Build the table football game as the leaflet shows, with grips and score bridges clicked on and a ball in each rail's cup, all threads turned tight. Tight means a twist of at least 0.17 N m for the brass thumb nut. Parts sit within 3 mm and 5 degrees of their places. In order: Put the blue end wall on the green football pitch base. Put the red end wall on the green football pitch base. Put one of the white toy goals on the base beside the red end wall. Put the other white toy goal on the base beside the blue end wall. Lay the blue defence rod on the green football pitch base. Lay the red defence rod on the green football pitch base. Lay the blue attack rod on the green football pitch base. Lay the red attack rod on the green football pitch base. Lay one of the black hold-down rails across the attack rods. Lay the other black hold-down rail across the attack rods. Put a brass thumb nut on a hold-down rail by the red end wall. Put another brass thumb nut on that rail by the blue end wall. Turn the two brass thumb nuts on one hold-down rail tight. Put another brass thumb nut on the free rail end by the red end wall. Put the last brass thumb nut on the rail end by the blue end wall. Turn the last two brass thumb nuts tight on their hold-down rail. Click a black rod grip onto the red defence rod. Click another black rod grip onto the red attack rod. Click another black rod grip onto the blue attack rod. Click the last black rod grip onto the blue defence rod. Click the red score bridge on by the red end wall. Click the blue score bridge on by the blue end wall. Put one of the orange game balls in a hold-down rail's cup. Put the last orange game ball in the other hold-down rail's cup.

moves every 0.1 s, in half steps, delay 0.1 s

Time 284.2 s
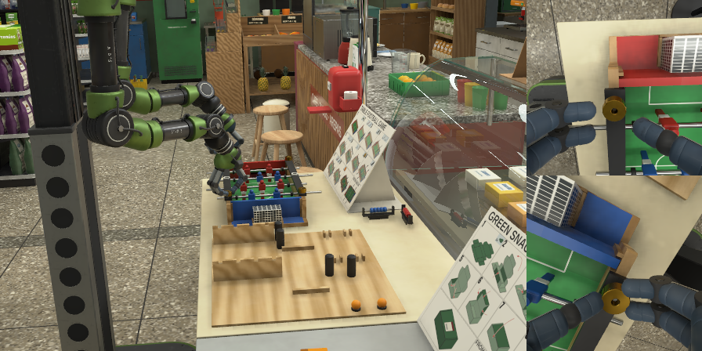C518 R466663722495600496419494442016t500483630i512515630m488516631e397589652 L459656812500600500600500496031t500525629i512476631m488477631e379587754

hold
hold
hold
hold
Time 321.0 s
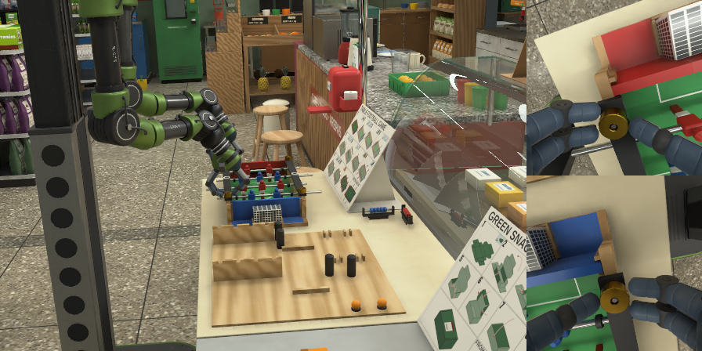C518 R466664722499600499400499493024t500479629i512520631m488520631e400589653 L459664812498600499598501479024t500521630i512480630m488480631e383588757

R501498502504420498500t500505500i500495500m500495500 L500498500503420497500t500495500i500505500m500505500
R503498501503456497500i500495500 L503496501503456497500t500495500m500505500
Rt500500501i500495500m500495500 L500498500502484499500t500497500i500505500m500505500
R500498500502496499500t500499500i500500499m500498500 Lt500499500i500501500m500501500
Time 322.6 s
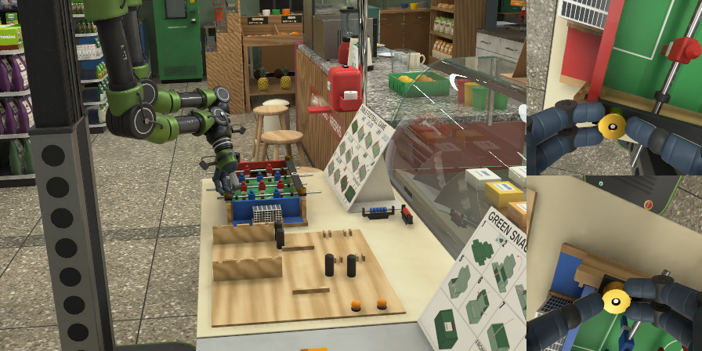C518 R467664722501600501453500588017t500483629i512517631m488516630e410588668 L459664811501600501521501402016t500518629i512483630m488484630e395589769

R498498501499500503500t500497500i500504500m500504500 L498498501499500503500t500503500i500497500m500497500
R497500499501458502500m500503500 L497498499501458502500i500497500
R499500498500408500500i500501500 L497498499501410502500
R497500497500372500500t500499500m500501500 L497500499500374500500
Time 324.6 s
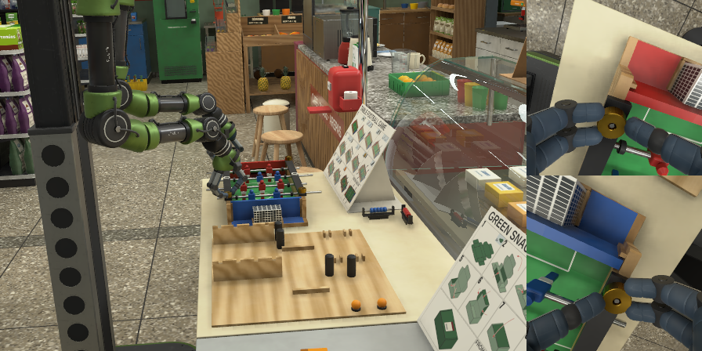C518 R467664722500600500419500442016t500484629i512517630m488517630e396589650 L459664812500600500594500533016t500517629i512483630m488483630e377587754

Rt500503499i500496499
hold
Rt500504498
Ri500495498
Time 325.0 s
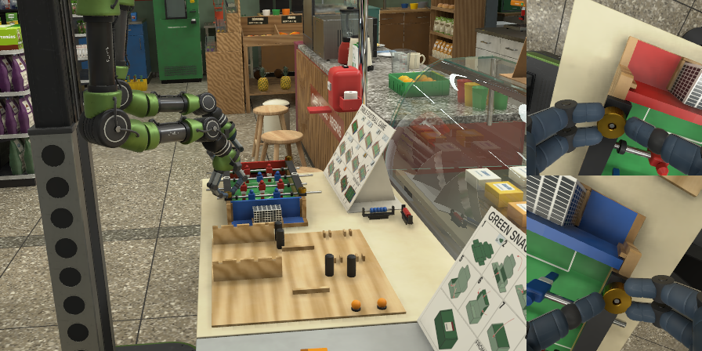C518 R467664722500600500419500442016t500483629i512517631m488517630e396589650 L459664812500600500594500533016t500517629i512483630m488483630e377587754

Rt500505497m500495498
hold
R499498498500508500500 L499498498500508500500
R499500498500538500500 L497498499500538500500
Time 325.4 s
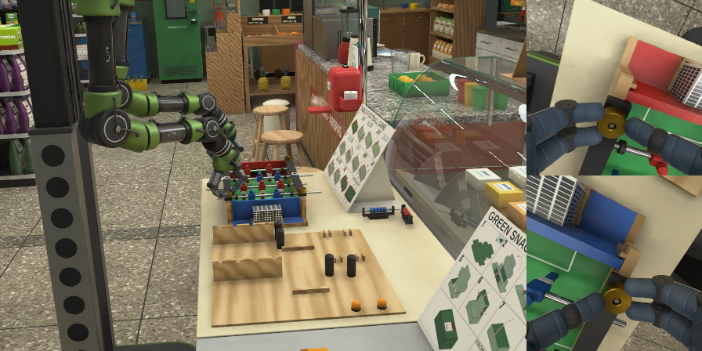C518 R467664722500600500419500442016t500484629i512517631m488516630e396589650 L459664812500600500594500533016t500517629i512483630m488483630e377587754

R499500498500570500500t500503499i500496499m500496498 L499498498500570500500
R499500498500598500500 L499498498500598500500
R499500498499618498500t500504498 L498498496499618498500
R499500498499634498500m500496498 L497498497499634498500
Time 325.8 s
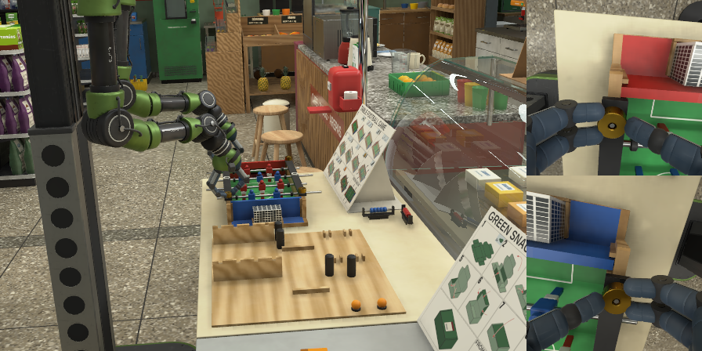C518 R467664722499600500404499474016t500483629i512516630m488516630e398589651 L459664812499600500600501499016t500517629i512483630m488484630e380588755

R499500498499642498500t500505497i500496498 L497498497499642498500
R499500498499644498500m500495498 L497498499497644499500
R497498499500644500500 L497498499498642501500
R497498499498626501500t500503499i500497499m500497499 L497498499498624501500t500496499i500503499m500502499
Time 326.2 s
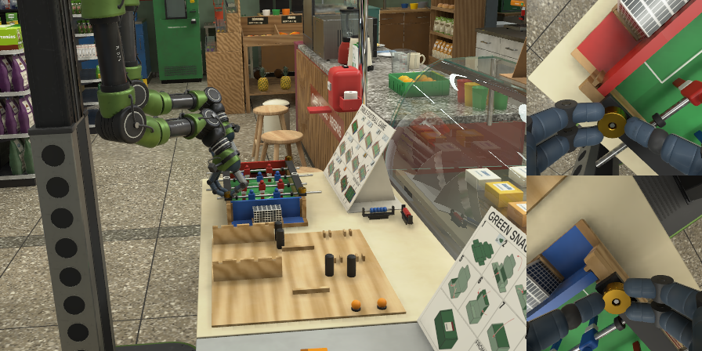C518 R467664722500600501416499555016t500484629i512517630m488516630e405589661 L459664811500600501565501424016t500517629i512483630m488484630e389589763

R497498499498580501500t500501500i500499500m500499500 L497498499498580501500t500499500i500501500m500501500
R497498499498538501500t500499500i500501500m500502500 L497498499498538501500t500501500i500499500m500499500
Rt500497500i500503500m500503500 Lt500503500i500497500m500497500
R498500501501484502500i500504500m500504500 L497498499500486500500i500497500
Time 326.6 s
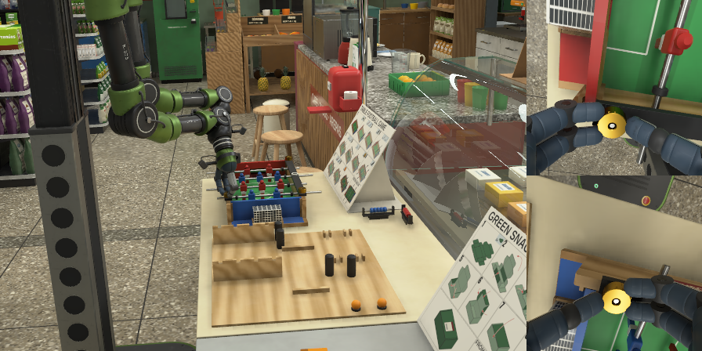C518 R467664722501600500459500591017t500483629i512517631m488516631e410588668 L459664811501600500514500401018t500518630i512483631m488484631e396589769

R498500501501438502500t500498500i500503500 L500498500500438500500
R498500501500392500500 L500498500500392500500m500498500
R497498499500366500500 L500498500500366500500
R497498497499358498500 L497496497500358500500t500501500
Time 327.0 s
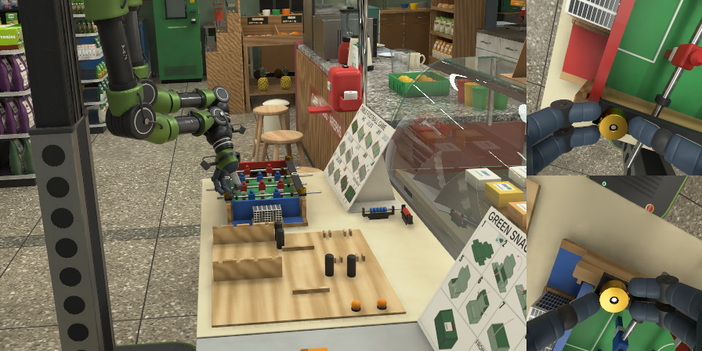C518 R467664722500600501434499575024t500480629i512520631m488520631e408589665 L459664812500600500543500410023t500521630i512480631m488481631e393589767

R498498496501356497500 L498496496502356499500
R499498498501362497500t500499500 L499498498501360497500
R500498500501376497500 L500498500501374497500
R500498500504388498500 L500498500503388497500
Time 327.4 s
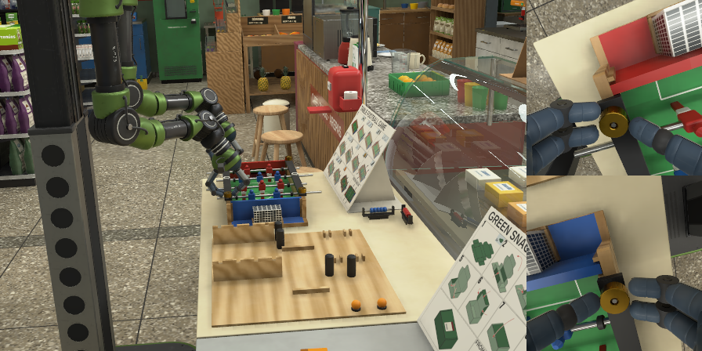C518 R466664722499600499400499497024t500479629i512521631m488520631e400589654 L459664812498600499597501475024t500522630i512480631m488480631e383588757

R500498500504414498500t500505500i500495500m500495500 L501498502503414497500t500495500i500505500m500505500
R502498499504450498500 L503498501503450497500
R500498500501478497500t500505500i500495500m500495500 L500498500502478499500t500495500i500505500m500505500
Rt500499500i500495500m500499500 Lt500501500i500505500m500501500
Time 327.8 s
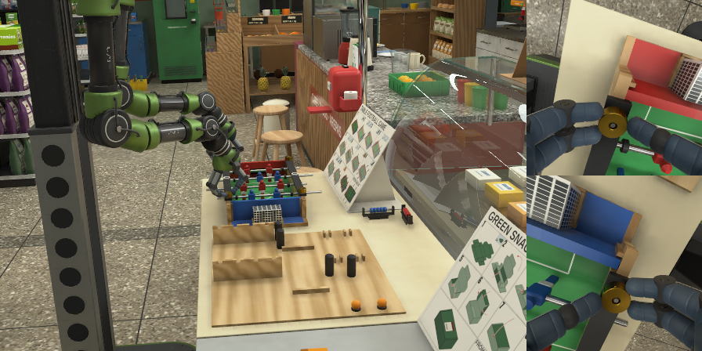C518 R467664722500600500417500444018t500482630i512517631m488517631e396589650 L459664812500600499595500531018t500519630i512483631m488483631e377587754

R497500499500516500500t500501499i500499499m500499499 L497500499500516500500t500497498i500502499m500502499
R497500499501552502500t500504497i500498498m500497498 L499500498500552500500t500494497i500503498m500503498
R500500500502582499500t500506497i500498498 L499500498500582500500t500494497i500502498
R500500500500608500500m500497499 L499500498500608500500
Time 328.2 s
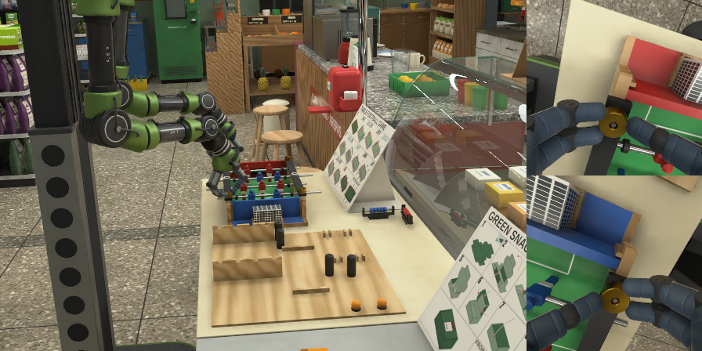C518 R466664722499600500412499452017t500482629i512516630m488516630e396589650 L459664812499600500597501522017t500519630i512484631m488484631e378587754

R499498498499626498500t500506498i500497499m500497499 L499498498499626498500i500503498
R499498498499638498500i500496499m500496499 L499498498499638498500i500504498m500503499
R499498498499642498500t500506497 L497498499499642498500t500494497
R497498499499644498500i500496498m500495498 L498498501499644498500t500494497i500506498
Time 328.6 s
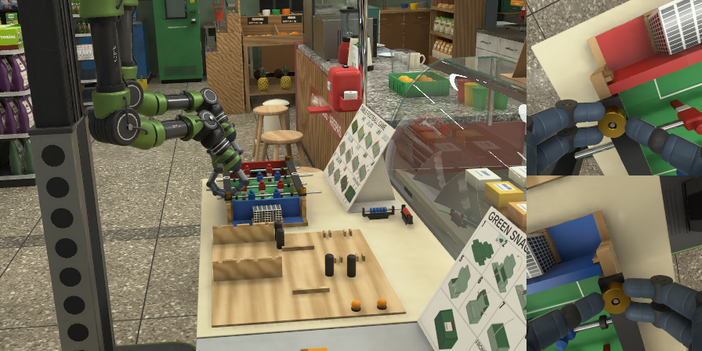C518 R467664722499600501402499522016t500483629i512516630m488516630e402589656 L459664811499600500588501452017t500518629i512483631m488484630e386589759

R498498501498644501500m500496498 L500498500498642501500i500506497
R500498500498610501500t500502499i500499499m500498499 L500496500498608501500t500498499i500503499m500501500
R500500500500474500500t500501500i500501500m500499500 L500498500500476500500t500501500i500499500m500499500
Rt500498500i500504501m500500499 L500500500t500502500i500498500m500498500
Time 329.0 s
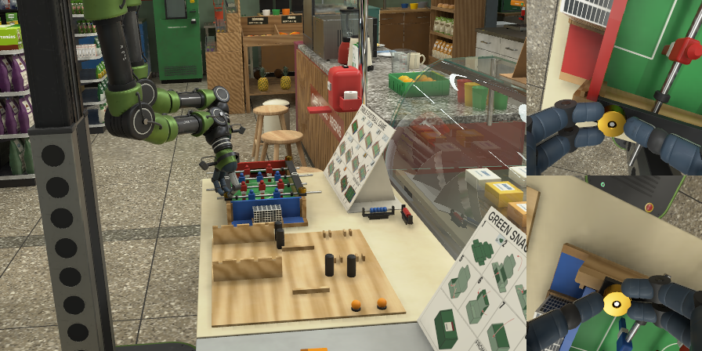C518 R466664721500600501450499587016t500483629i512514630m488518631e409589667 L459664811500600501523501403016t500517629i512483631m488485630e395589768

Rt500497500i500505501m500502500 Lt500503500i500496500m500497500
Rt500497500i500504501m500503500 Lt500503500m500497500
Rt500498500i500503500
Lm500498500
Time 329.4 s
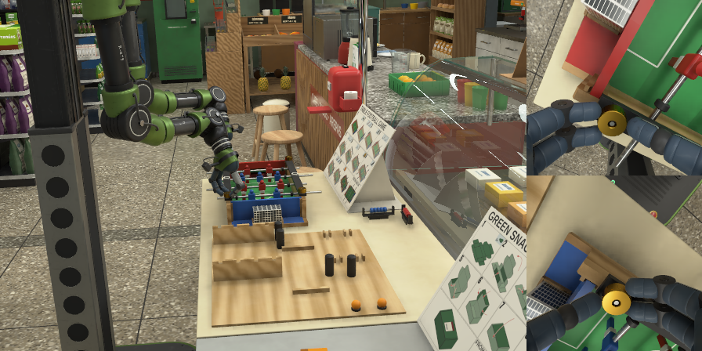C518 R466664721500600501428499570022t500480629i512519630m488519631e407589664 L459664811500600501549501413022t500520629i512480631m488482630e392589766

R497498499t500499500 L498498501
L498498501499500498500
Lm500499500
hold
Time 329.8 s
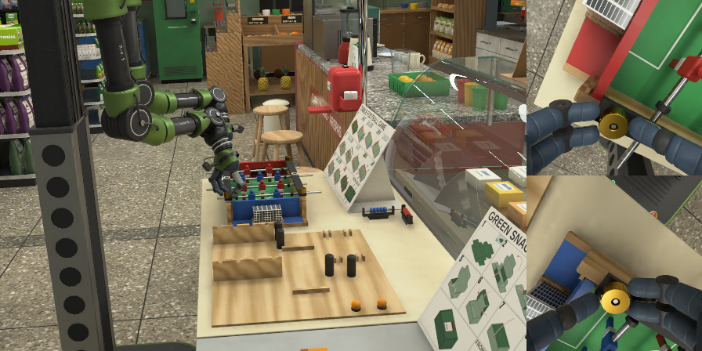C518 R467664722500600501428499569024t500479630i512520630m488520631e407589663 L459664812500600501549500413024t500521629i512479631m488480630e392589765

L500498500500470500500
L500498500500432500500
L497498499498402501500
L497498499500390500500
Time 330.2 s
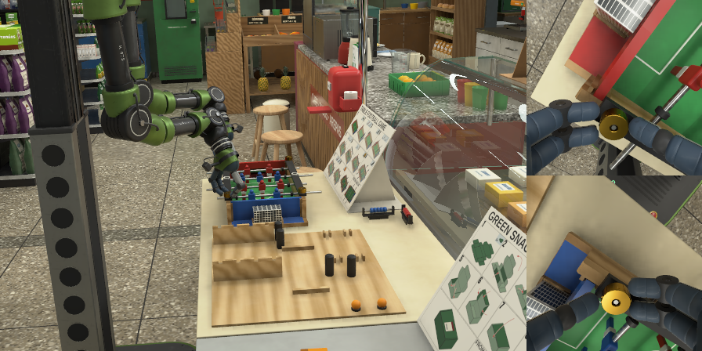C518 R467664722500600501428499569025t500478630i512520630m488520631e407589663 L459664812500600500563500422024t500521629i512479631m488480630e390589764

L497498499499388498500
L499498498501388497500
L499498498502390499500
L500498500502392499500i500501499m500501500
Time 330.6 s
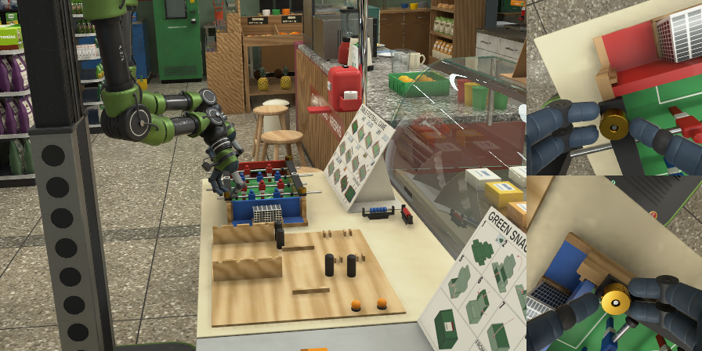C518 R466664721500600501428499569025t500478630i512520630m488520631e407589663 L459664812500600499598500479024t500521629i512479631m488480630e383588756

L500498500501418497500t500495500i500506499m500505500
L500498500503452497500
Lt500495500i500505500m500505500
L499498498502494499500t500501500i500505500m500499500
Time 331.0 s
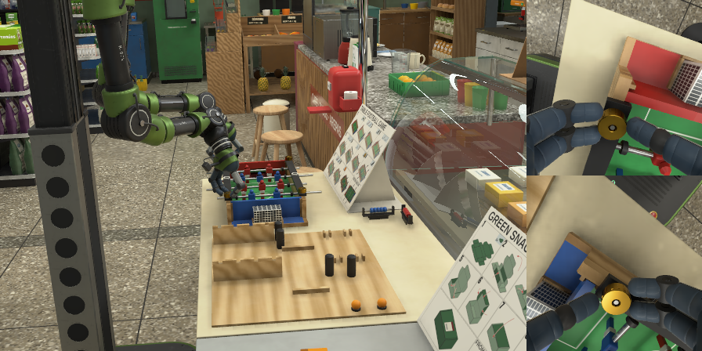C518 R466664721500600501428499569025t500478630i512520630m488520631e407589663 L459664812500600500595500532018t500518629i512483630m488482631e377587754

Lt500501500
Lt500498499i500500499m500501499
Lt500495498i500501499m500504499
Lt500493497i500503498m500506498
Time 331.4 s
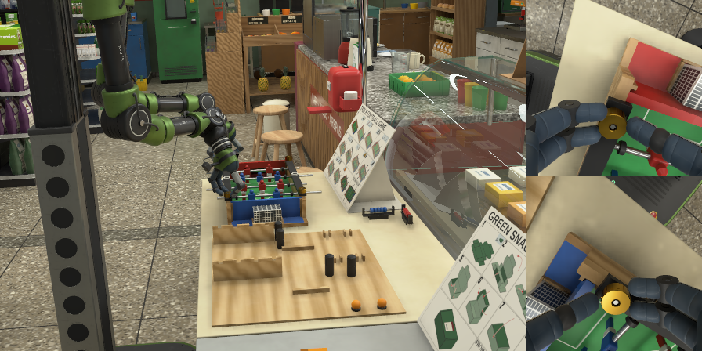C518 R466664722500600501428499569025t500478630i512520630m488520631e407589663 L459664812501600500594499534018t500519630i512485631m488482631e377587754

Lt500495498m500504499
Lm500504498
L497500499500508500500
L497500499500538500500
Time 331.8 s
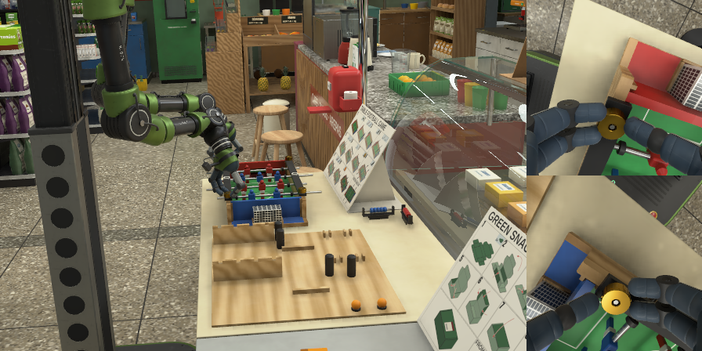C518 R466664722500600501428499569025t500478630i512520630m488520631e407589663 L459664812500600500594499534016t500517629i512485630m488482631e377587754

L497500499500570500500
L499498498500598500500m500504498
L498498496500620500500t500495497i500504498m500505498
L497498493500634500500t500494497
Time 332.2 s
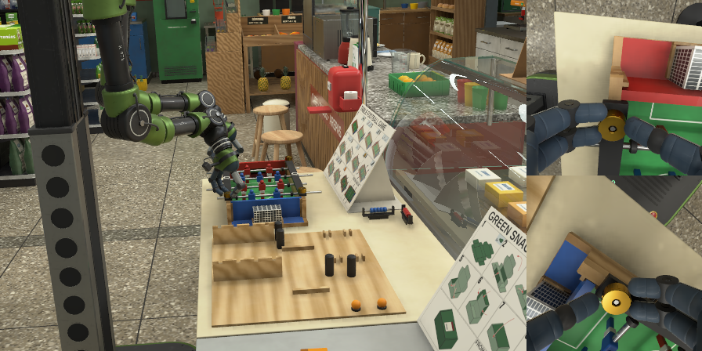C518 R467664722500600501428499569025t500478630i512520630m488520631e407589663 L459664812500600501600500500015t500517629i512486630m488483630e380588755

L497498499500478500500m500506498
Lm500505498
Li500502500
hold
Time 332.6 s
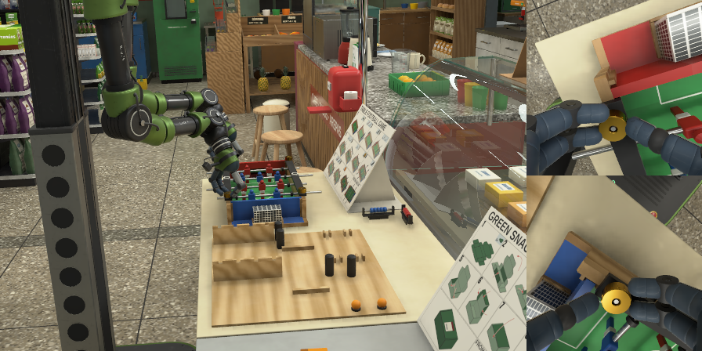C518 R467664722500600501428499570025t500478630i512520630m488520631e407589663 L459664812498600501597502477015t500518629i512487629m488483631e383588757

hold
Rt500502500i500499500m500498500 L496498495499498498500
R498498501497502499500t500505500i500495500m500495500 L495498493t500489493i500504498m500510495
R498498501t500505500m500495500 Lt500484489i500508496m500514492
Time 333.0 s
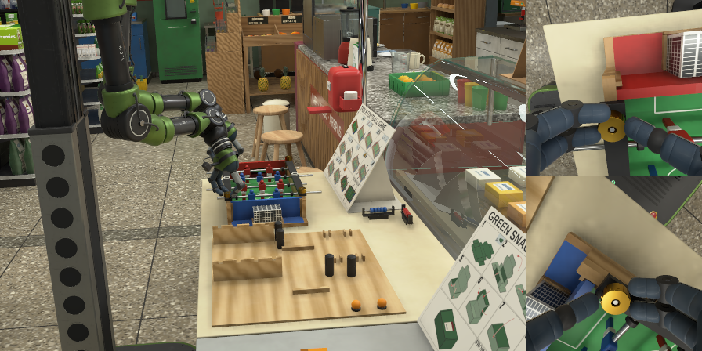C518 R466664722500600501428499569024t500479630i512520630m488520631e407589663 L459664813499600500600501490014t500517629i512488629m488482631e381588756

Rt500505500i500495500m500495500 L495498493499500498500t500483489m500515492
Rt500500499i500500501m500495500 Li500509496
Rm500498500 Lm500516492
Rt500508495i500495497m500496497
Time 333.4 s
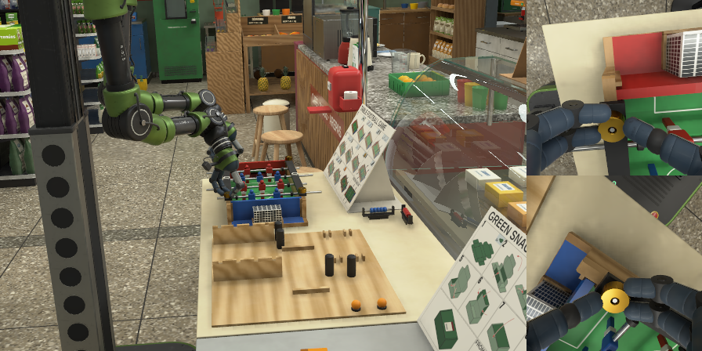C518 R467664722500600500429500570017t500482630i512517631m488515631e407589664 L459664813500600500599500490013t500516629i512489629m488482631e381588756

Rt500514492i500491495m500493495
Rt500510495i500494497m500495497
R498498496t500511495i500492497m500493497
Rt500512494i500491496m500492496
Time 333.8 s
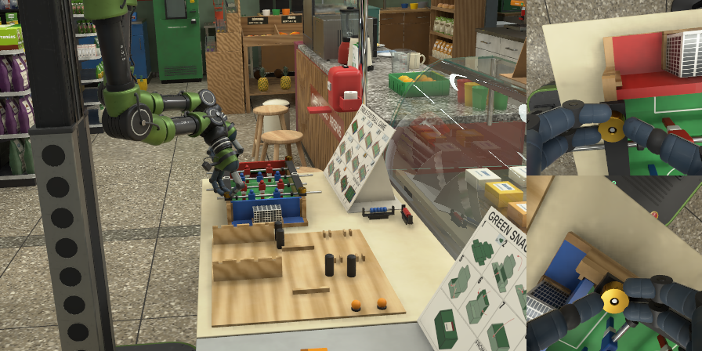C518 R467664722500600500429500570016t500482629i512516630m488514631e407589664 L459664813500600500599500490013t500516629i512489629m488483631e381588756

Rt500513493i500490495m500491495
hold
hold
R498498496500514500500 L497498493501512497500
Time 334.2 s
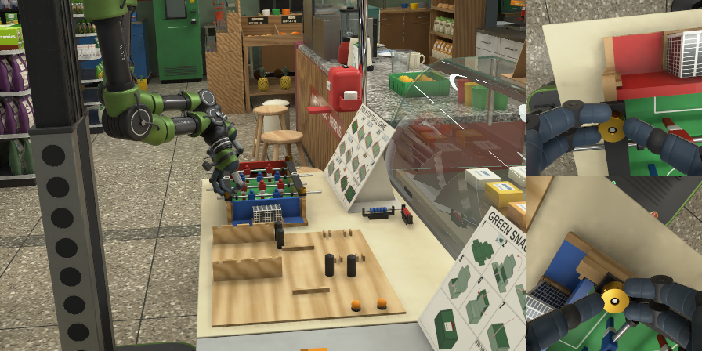C518 R467664722500600500429500570015t500483629i512516631m488515631e407589664 L459664813500600500599500490013t500516629i512489629m488483631e381588756

R498498496500526500500 L497498493501524497500
R498498496500534500500i500489494m500490494 L497498493499534498500
R498498496499534498500t500515491i500488493m500488493 L497498493499534498500
R497498497499524498500t500516490i500487492m500487492 L497498493499524498500
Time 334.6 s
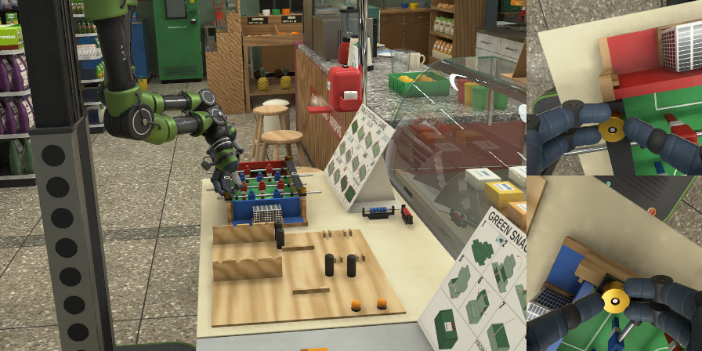C518 R467664722500600500437499578015t500483629i512516631m488515631e408589666 L459664812500600500598500479013t500516629i512489630m488483631e383588756

R497498497499514498500t500517489i500486492m500486492
hold
Li500508496m500516491
hold
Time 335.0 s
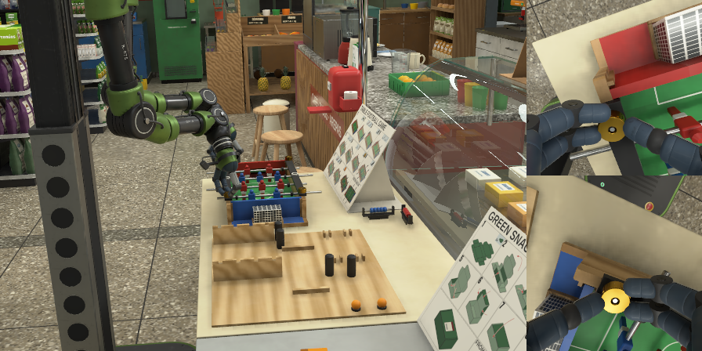C518 R467664722500600500446500584015t500483629i512516631m488515631e409589667 L459664812500600500595500469013t500516629i512488630m488483631e384588757

hold
L497498497500500500500
hold
hold
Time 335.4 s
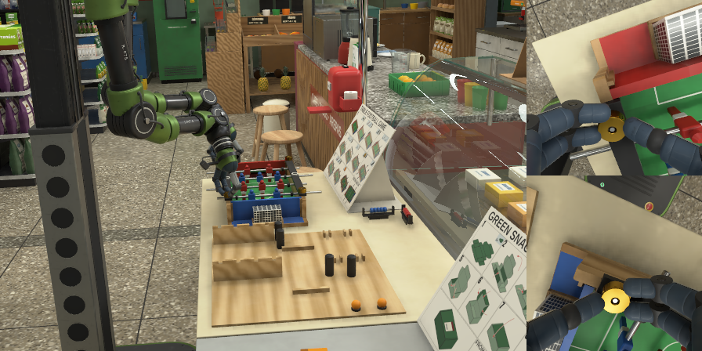C518 R467664722500600500446500584015t500483629i512516631m488515631e409589667 L459664812500600500595500469013t500516629i512488629m488483631e384588757

hold
L497498499500500500500
hold
Rt500516490
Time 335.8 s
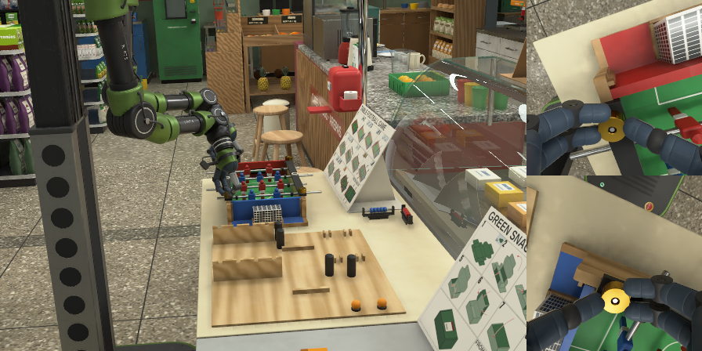C518 R467664722500600500446500584015t500483629i512516631m488515631e409589667 L459664812499600500595501470013t500516629i512489629m488483631e384588758

Lt500484490m500517490
Rt500512494i500490495m500490495 Lt500488493i500506497m500512493
Rt500504499i500497499m500497499 Lt500497498i500502499m500504498
Rt500499500i500501500m500501500 Lt500501500i500499500m500499500
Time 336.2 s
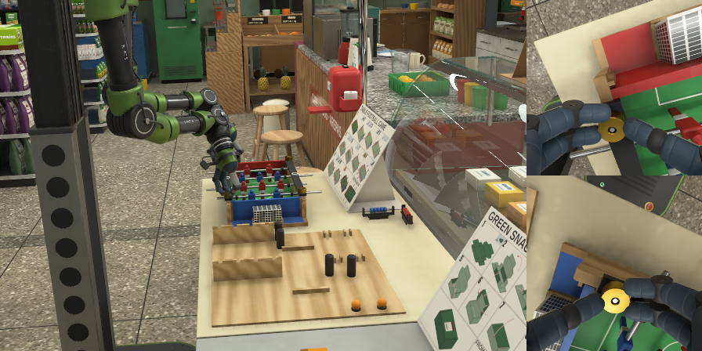C518 R467664722500600500446500584015t500483629i512516631m488515631e409589667 L459664812499600500595501470013t500516629i512489629m488483631e384588758

Rt500498500i500502500m500502500 Lt500502500i500498500m500498500
Rt500497500i500504500m500504500 Lt500503500i500496500m500496500
Rt500496500i500505500m500505500 Lt500504500i500494500m500495500
R499500498500500500500t500494500i500505500m500507500 Lt500507500i500490501m500495500
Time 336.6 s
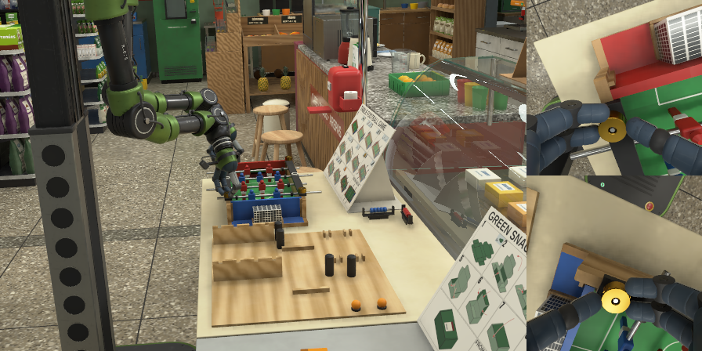C518 R466664722500600500446500584020t500480630i512518631m488517631e409589667 L459664813499600500595501470018t500519629i512487629m488481631e384588758

R499500498t500496500 Lm500497500
Lt500502500m500499500
L499498498
hold
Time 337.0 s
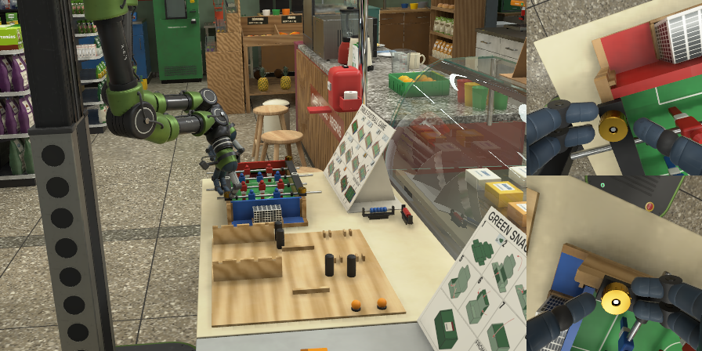C518 R466664722500600500446500584031t500475630i512523631m488524631e409589667 L459664812499600500595501470031t500525629i512478630m488476631e384588758

hold
hold
hold
hold
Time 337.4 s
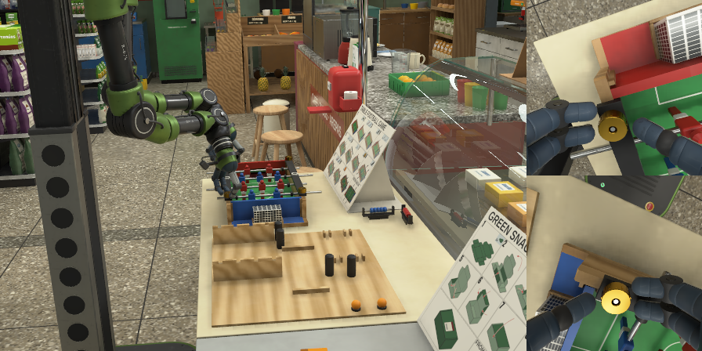C518 R466664722500600500446500584031t500475630i512523631m488524631e409589667 L459664812499600500595501470030t500524629i512477630m488476631e384588758

hold
hold
hold
hold
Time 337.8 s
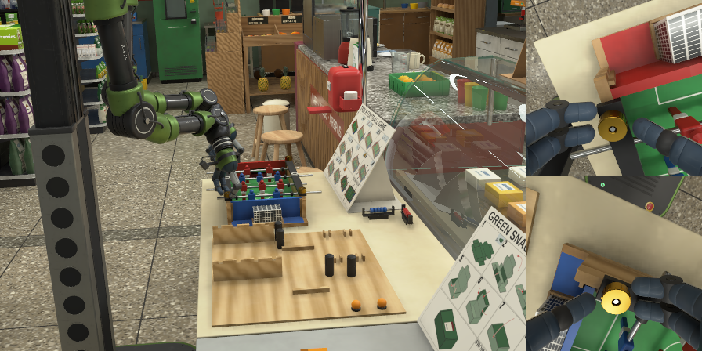C518 R467664722500600500446500584031t500475630i512523631m488524631e409589667 L459664812499600500595501470030t500524629i512477630m488476631e384588758

hold
hold
hold
hold
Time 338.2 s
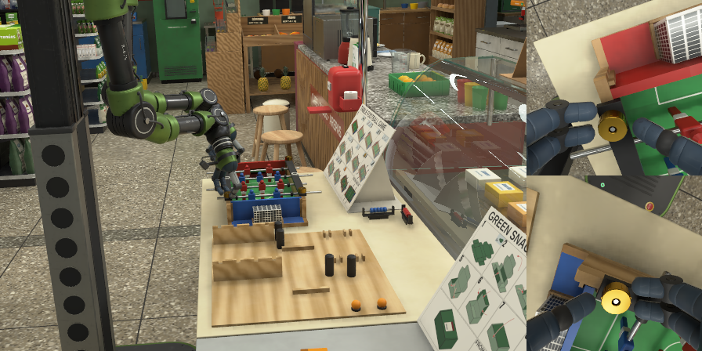C518 R467664722500600500446500584031t500475630i512523631m488524631e409589667 L459664812499600500595501470030t500524629i512477630m488476631e384588758

hold
hold
hold
hold
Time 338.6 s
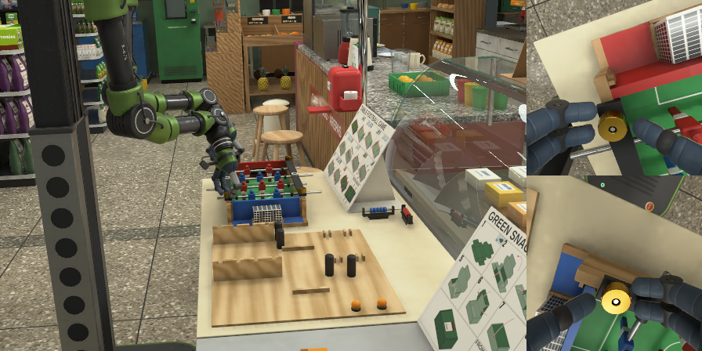C518 R467664722500600500446500584031t500475630i512523631m488524631e409589667 L459664812499600500595501470030t500524629i512477630m488476631e384588758

hold
hold
hold
hold
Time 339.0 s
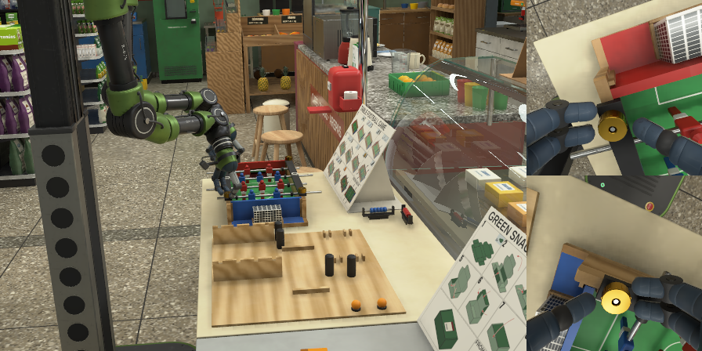C518 R467664722500600500446500584031t500475630i512523631m488524631e409589667 L459664812499600500595501470030t500524629i512477630m488476631e384588758

hold
hold
hold
hold
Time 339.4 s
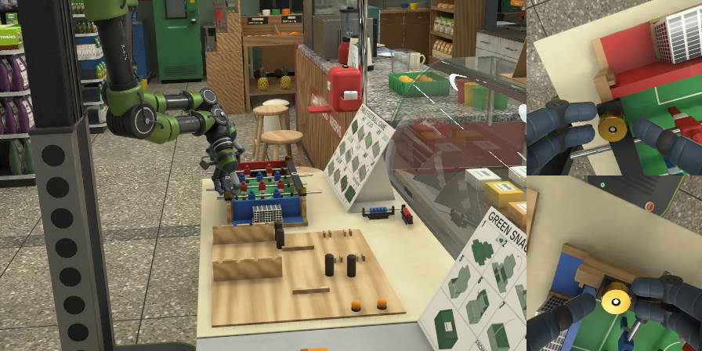C518 R467664722500600500446500584031t500475630i512523631m488524631e409589667 L459664812499600500595501470030t500524629i512477630m488476631e384588758

hold
hold
hold
hold
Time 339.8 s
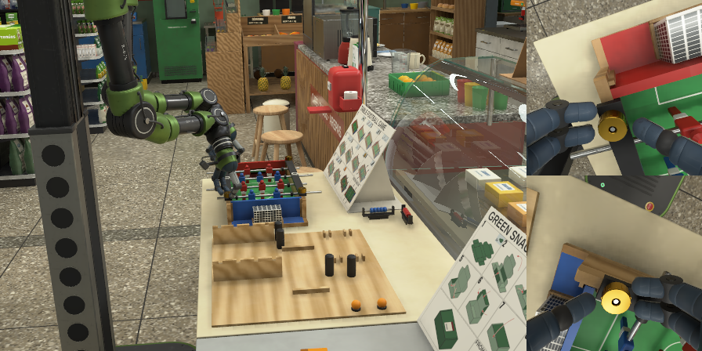C518 R467664722500600500446500584031t500475630i512523631m488524631e409589667 L459664812499600500595501470030t500524629i512477630m488476631e384588758

hold
hold
hold
hold
